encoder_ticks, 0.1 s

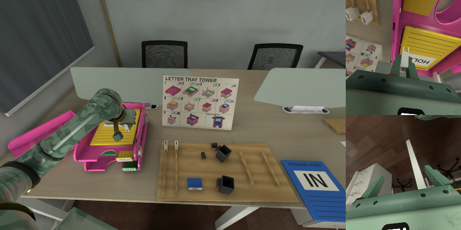R joints -45 -3 19 122 39 -59 -8, 169 -326 725, 41 0 -91, -2 100 -1, 110. L joints 19 46 -13 123 76 -123 92, 451 353 954, 41 14 -90, -34 94 0, 15. Torso joints 364. Base. Head 20 44. Camera 134 28 1405, 68 25 -69, 34 -94 0
1535,2017,2264,3439,2493,1380,1953,110,2265,2566,1898,3452,2909,644,3094,15,364,0,0,2048,2275,2548

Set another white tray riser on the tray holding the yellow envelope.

1536,2017,2264,3439,2492,1380,1953,110,2145,2629,2024,3466,2916,731,3000,0,364,0,0,2048,2275,2549
